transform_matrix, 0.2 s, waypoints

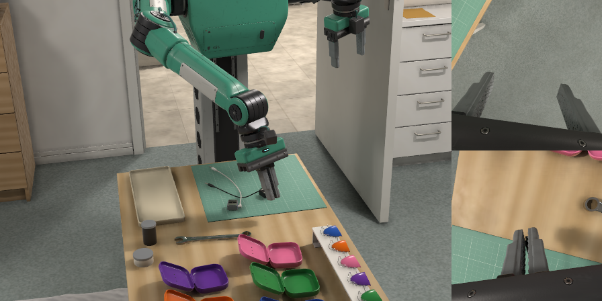R 861 -147 66, 32 16 -93, 28 -96 -7, 5. L 644 133 297, -12 13 -98, -33 93 16, 78. Camera 2251 -632 879, -87 24 -43, 28 96 -4
right matrix: 0.903 0.284 0.321 0.861 0.242 -0.956 0.164 -0.147 0.354 -0.071 -0.933 0.066; gripper: 0.005
left matrix: -0.937 -0.329 -0.118 0.644 -0.343 0.930 0.133 0.133 0.066 0.165 -0.984 0.297; gripper: 0.078

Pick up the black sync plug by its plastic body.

right matrix: 0.931 0.227 0.287 0.860 0.114 -0.925 0.361 -0.139 0.347 -0.304 -0.887 0.116
left matrix: -0.796 -0.553 -0.245 0.646 -0.601 0.771 0.210 0.125 0.072 0.314 -0.947 0.295; gripper: 0.047
